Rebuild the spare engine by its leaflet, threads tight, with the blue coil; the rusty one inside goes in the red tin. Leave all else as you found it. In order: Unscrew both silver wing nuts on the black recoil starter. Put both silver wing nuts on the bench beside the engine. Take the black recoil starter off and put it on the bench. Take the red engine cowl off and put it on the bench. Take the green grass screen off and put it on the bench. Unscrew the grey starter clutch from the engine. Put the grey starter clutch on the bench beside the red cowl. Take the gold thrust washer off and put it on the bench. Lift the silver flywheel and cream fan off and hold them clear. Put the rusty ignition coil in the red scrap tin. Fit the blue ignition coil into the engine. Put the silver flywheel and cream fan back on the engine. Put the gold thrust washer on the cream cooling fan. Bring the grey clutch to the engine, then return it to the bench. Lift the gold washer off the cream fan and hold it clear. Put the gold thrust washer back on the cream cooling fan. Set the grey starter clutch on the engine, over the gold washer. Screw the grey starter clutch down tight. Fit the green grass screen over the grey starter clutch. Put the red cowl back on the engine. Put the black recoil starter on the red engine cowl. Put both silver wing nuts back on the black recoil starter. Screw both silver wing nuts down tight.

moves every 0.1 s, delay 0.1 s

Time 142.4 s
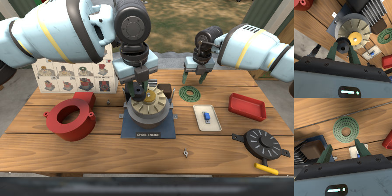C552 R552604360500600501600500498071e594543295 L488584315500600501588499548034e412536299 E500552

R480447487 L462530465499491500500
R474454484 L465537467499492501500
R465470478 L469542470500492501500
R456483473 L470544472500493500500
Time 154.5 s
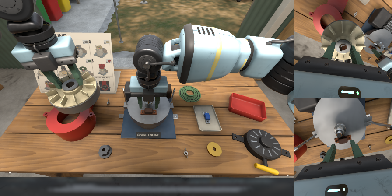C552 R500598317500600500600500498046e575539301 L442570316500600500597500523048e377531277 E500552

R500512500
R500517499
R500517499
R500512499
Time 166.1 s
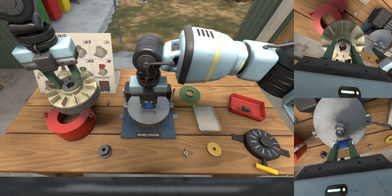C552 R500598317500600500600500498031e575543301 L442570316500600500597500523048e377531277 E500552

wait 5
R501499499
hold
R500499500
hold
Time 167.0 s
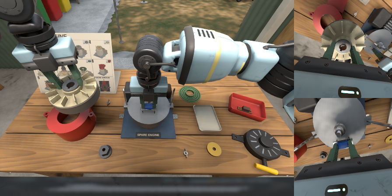C552 R500598317500600500600500498031e575542301 L442570316500600500597500523048e377531277 E500552

hold
R501501499500499500500
R501503499
R501505499500499500500
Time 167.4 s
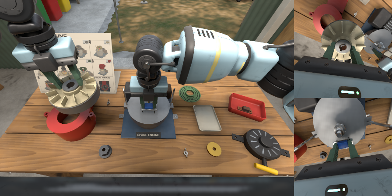C552 R500599317500600500600500498031e575543301 L442570316500600500597500523048e377531277 E500552

R500505499
R500506500
R500506500
R500506499
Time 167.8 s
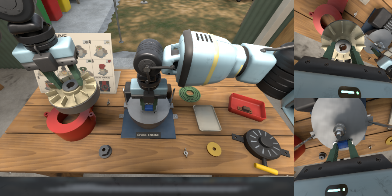C552 R500601317500600500600500499031e575544301 L442570316500600500597500523048e377531277 E500552

R500505499
R500505500
R500505500
R500506499
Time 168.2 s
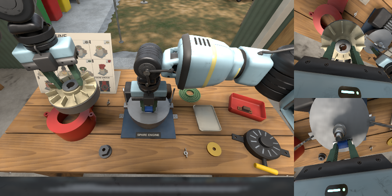C552 R500604317500600500600500499031e575546301 L442570316500600500597500523048e377531277 E500552

R500506499
R500505500
R500505500
hold
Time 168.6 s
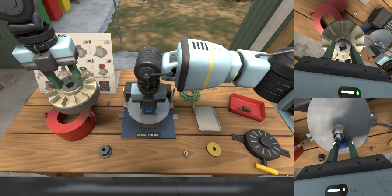C552 R500606317500600500600500499031e575547301 L442570316500600500597500523048e377531277 E500552

R500502499
hold
hold
R500500500
hold
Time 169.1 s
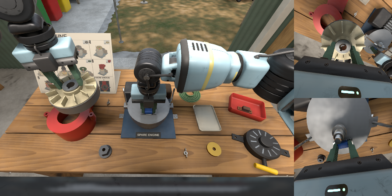C552 R500607317500600500600500499031e575547301 L442570316500600500597500523048e377531277 E500552

hold
hold
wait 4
R500500500500500500515
hold
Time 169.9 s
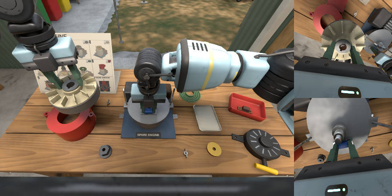C552 R500607317500600500600500499031e575547301 L442570316500600500597500523048e377531277 E500552

hold
hold
R500498499 L502497500
R501494499 L510497501
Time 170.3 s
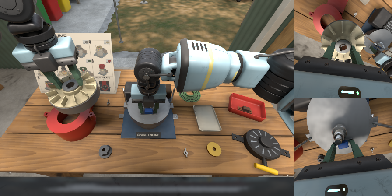C552 R500607317500600500600500499046e575547301 L442570316500600500597500523048e377531277 E500552

R503489499500500500524 L520497504
R510484496 L535497507
R520483492 L547497508
R535490486 L555496509
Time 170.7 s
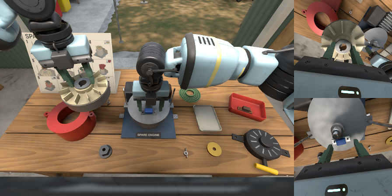C552 R503601316501600500600499499070e577545301 L453570319500600500597500523048e383531283 E500552

R546500480 L557497510e547492527
R551508478 L558497510e550492524
R551513478500500500500 L557497510e551493520
R550517478 L556498510e554495517
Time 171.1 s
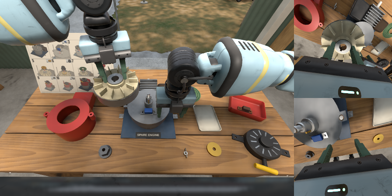C552 R525603306500600500600500499070e601545292 L481570323500600500597500523048e409527297 E500552

R550519478 L553500510e550496512
R550520478 L543507508
R550520478 L530511506
R549520479 L514512503
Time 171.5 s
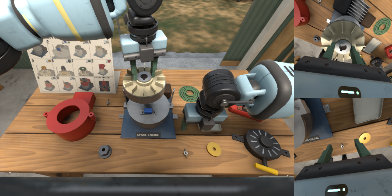C552 R547611297500600500600500499070e621548277 L500573327500600500597500523048e427528301 E500552

R548521479 L504510501
R541521481 L500505500
R532521485e520501468 L499501499
R519518492
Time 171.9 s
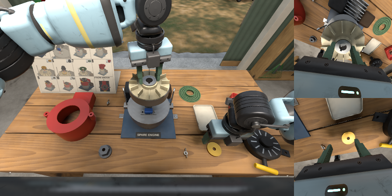C552 R565621289500600500600500499070e634550259 L501577327500600500597500522048e428530301 E500552

R508513497
R502508499
hold
hold
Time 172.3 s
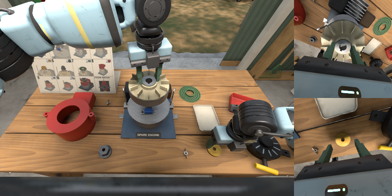C552 R567625288500600500600500499070e635551257 L501577327500600500597500522048e428530301 E500552

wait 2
R500500500
hold
L500499500
L500500501
L500502501
L500503500
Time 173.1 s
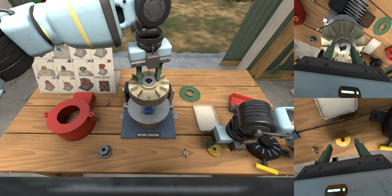C552 R567625289500600500600500499070e635551257 L501577327500600500597500523048e428530301 E500552

L500503499
L500503500
L500503500
L500504500
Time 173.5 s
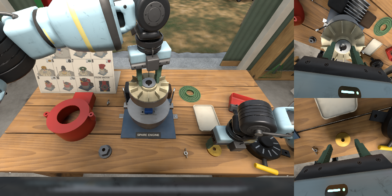C552 R567625289500600500600500499070e635551257 L501580327500600500597500522048e428532302 E500552

L500503499
L500503499
L500503500
L500504500
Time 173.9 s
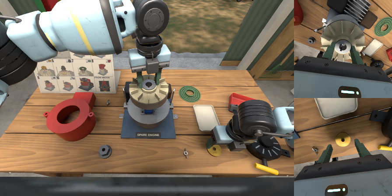C552 R567625289500600500600500499070e635551257 L501582327500600500597500522048e428533302 E500552

L500504500
L500503500
L500503499
L500503499
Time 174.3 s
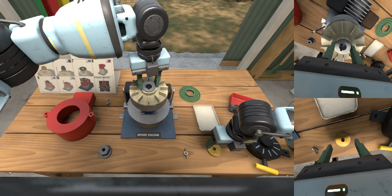C552 R567625289500600500600500499070e635551257 L501585327500600500597500522048e428535302 E500552

L500504499
L500503500
L500503500e500499500
L500503500e500499500
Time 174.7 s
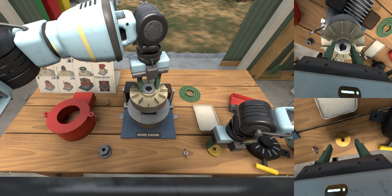C552 R567625289500600500600500499070e635551257 L501588327500600500597500522048e427536302 E500552

L500503499e500501500
L500503499e501502500
L500503500e501502500
L500504500e500502500
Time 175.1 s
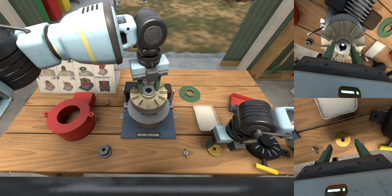C552 R567625289500600500600500499070e635551257 L501590327500600500597500522048e427537302 E500552

L500504500e499502500
L500503500e499501500
L500503500e500502500
L500503499e500502500
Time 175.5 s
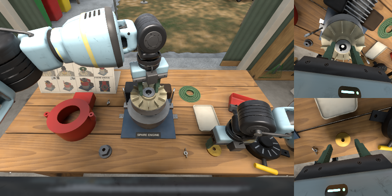C552 R567625289500600500600500499070e635551257 L501593327500600500597500522048e427538302 E500552

L500504500e500502500
L500504500e500502500
L500503500e500502500
L500503500e500502500
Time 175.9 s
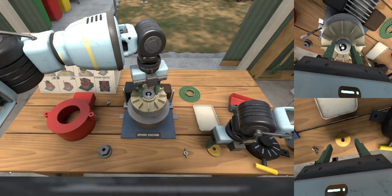C552 R567625289500600500600500499070e635551258 L501596327500600500597500522048e427540302 E500552

L500504500e500502500
L500504500e500501500
L500503500e500501500
L500503500e500502500
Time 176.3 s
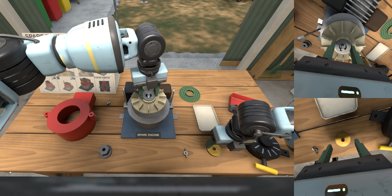C552 R567625289500600500600500499070e635551258 L501598327500600500597500522048e427541302 E500552

L500504500e500502500
L499504500e502502501
L499505500e499503500
L499506500e499503500
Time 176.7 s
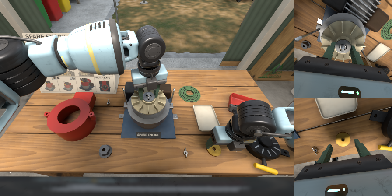C552 R567625289500600500600500499070e635551258 L501599327500600500597500522048e427542303 E500552

Le499503500
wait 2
L499507501
L500509501
L500510502
L499511502
